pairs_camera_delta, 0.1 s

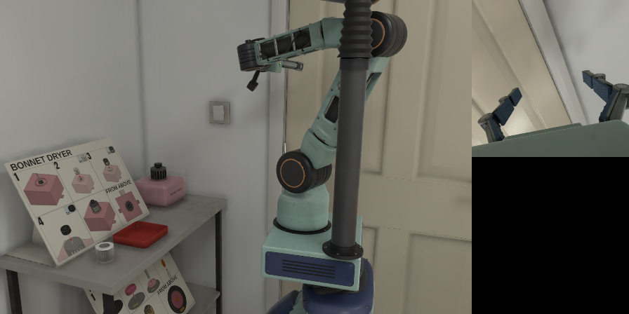R 139 -305 1376, 36 -14 92, -92 -21 32, 138. Base. Camera 527, 0 -97 -22

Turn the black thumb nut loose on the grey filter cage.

position x=+0 y=+0 z=+0 rotation rx=+0.0 ry=-0.1 rz=+0.0 | base forward=+32 left=-24 turn_left=+6.3
